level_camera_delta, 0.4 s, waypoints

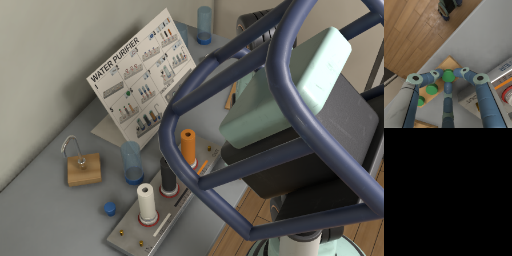R 140 1155 877, 0 100 0, -96 0 26, 24, tips 0 -19 148, 18 10 148, -17 10 148. Base. Camera 1189, 0 75 66, 100 0 0

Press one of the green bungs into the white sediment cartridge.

R500502500499500500485t500507495i491494494m509494494 B500500500
